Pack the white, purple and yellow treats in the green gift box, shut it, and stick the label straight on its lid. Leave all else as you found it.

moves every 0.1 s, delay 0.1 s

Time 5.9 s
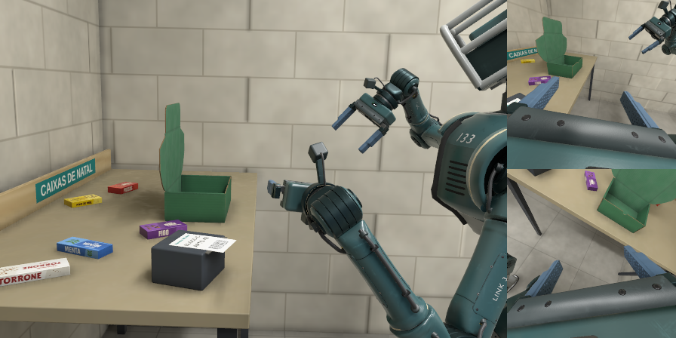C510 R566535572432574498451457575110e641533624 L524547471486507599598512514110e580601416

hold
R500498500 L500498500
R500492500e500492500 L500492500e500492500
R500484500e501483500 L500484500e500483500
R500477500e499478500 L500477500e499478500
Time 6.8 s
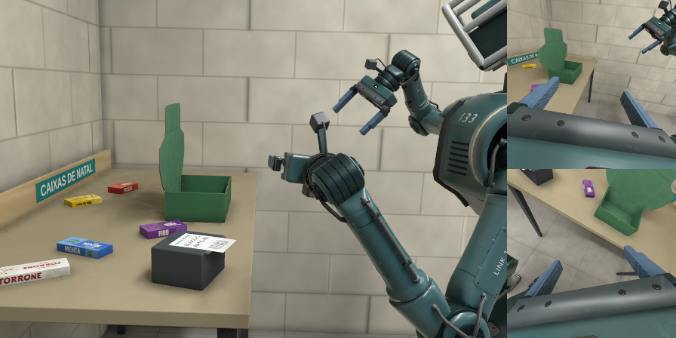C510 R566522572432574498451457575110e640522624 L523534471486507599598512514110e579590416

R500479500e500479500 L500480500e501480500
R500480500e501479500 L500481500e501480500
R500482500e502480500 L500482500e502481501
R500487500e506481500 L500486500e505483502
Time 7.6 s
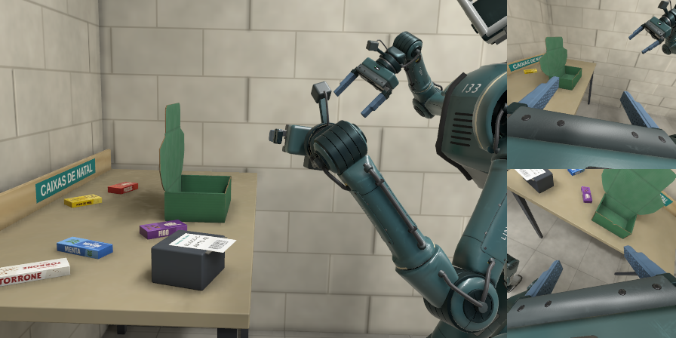C510 R566511572432574498451457575110e642508625 L523523471486507599598512514110e581577416

hold
hold
Le503496484
Le506491467
Le508487460
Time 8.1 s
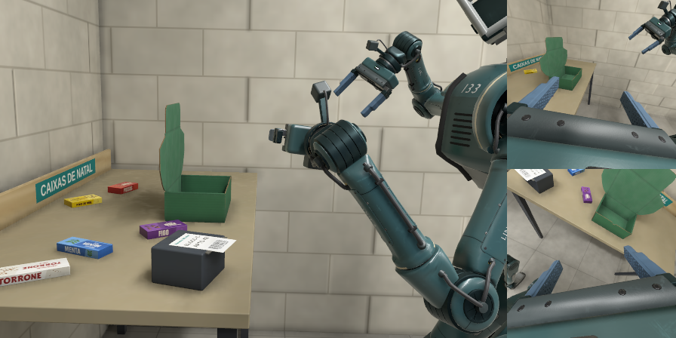C510 R566511572432574498451457576110e642508625 L523523471486507599598512514110e581576413

Le507484460
Le507482462
Le506479464
Le505477466
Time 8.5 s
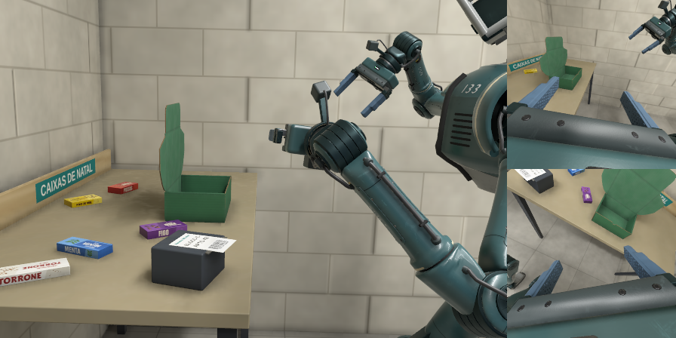C510 R566511572432574498451457575110e642509625 L523523471485507599598512514110e584569396

Le505475468
Le504473471
L501500500e503472473
R500500500 L497497499502498500500e503484485
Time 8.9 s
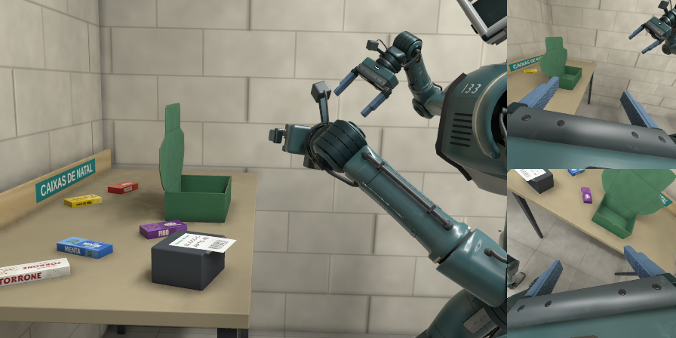C510 R566511572432573498451457575110e642508625 L523523471485507599598512514110e586558382

L491490498506496502500
L486484496510493504500
L483480494512490504500
L482478492513489504500
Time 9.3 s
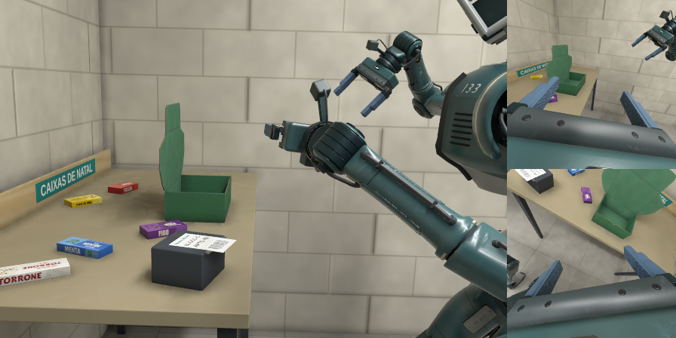C510 R566511572432574498451457575110e642508625 L520519470480498598597514521110e587556380

L482478490513489505500
L481479487513488505500
L482480485513488504500
L483481483513488504500
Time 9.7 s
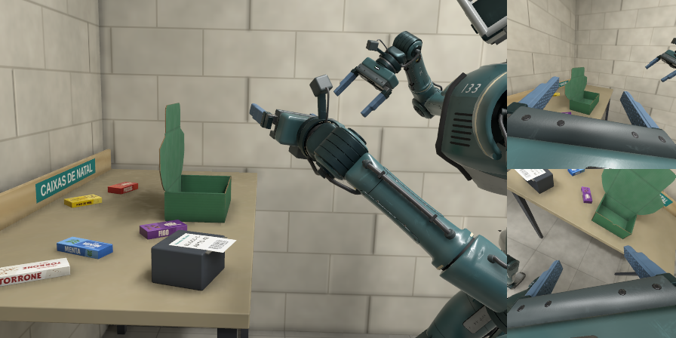C510 R566511572432574498451457575110e642508625 L513511466466480592592515537110e588562386

L484483481513487504500
L484484479513487503500
L485485478512487503500
L486486476512487503500
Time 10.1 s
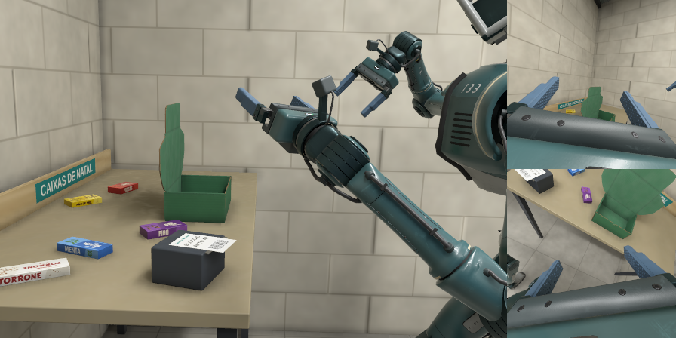C510 R566511572432574498451457575110e642508625 L505502457450459576581510558110e589568392

L487488475512487503500
L488491473512486502500
L489492472512486502500
L490494471512486502500
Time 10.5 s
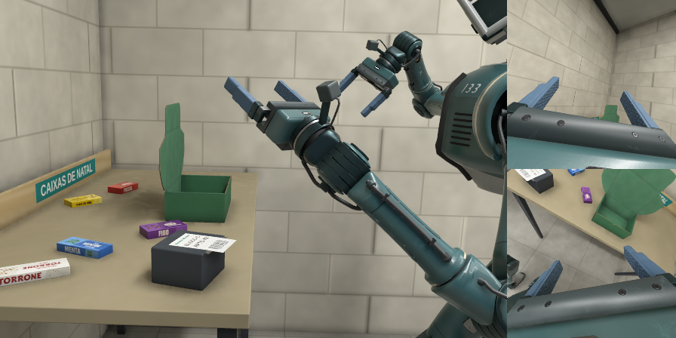C510 R566511572432574498451457575110e642508625 L499497446438445556567501574110e590573398

L491496470512486501500
L493499470511486500500
L494501469511486500500
L495503468511485500500
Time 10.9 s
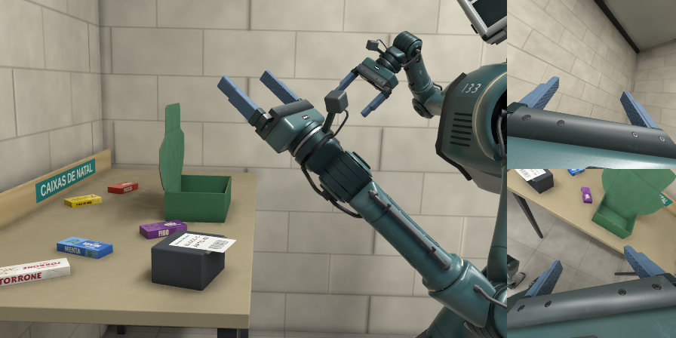C510 R566511572432574498451457575110e642508625 L495495433430436532550488586110e592577405

L496505468511485500500
L498507469511486500500
L499510468511485499500
L501512469511485498500
